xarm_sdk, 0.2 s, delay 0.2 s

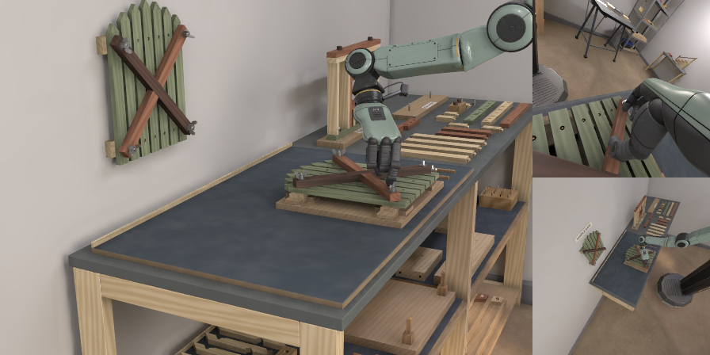R 606 -102 90, 0 0 -100, -23 97 0, 39, tips 20 16 141, 20 95 141, 8 53 89, -13 48 79. Base. Camera 725 1496 580, 9 -95 -29, -100 -8 -2
arm.set_servo_cartesian([605.6, -102.2, 89.6, 179.8, 0.3, -166.7])
arm.set_gripper_position(287)
arm.move_thumb(20.2, 15.9, 140.5)
arm.move_index(19.5, 95.0, 141.4)
arm.move_middle(8.1, 52.7, 89.1)
arm.move_ring(-13.5, 48.4, 79.3)
base.move(0.0, 0.0, 0.0)

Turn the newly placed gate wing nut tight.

arm.set_servo_cartesian([607.9, -101.2, 99.8, 179.9, 0.3, -166.5])
arm.set_gripper_position(180)
arm.move_thumb(22.3, 27.8, 129.1)
arm.move_index(22.5, 84.5, 130.5)
arm.move_middle(8.1, 52.7, 88.8)
arm.move_ring(-13.5, 48.4, 78.9)
base.move(-0.1, 0.0, 0.0)
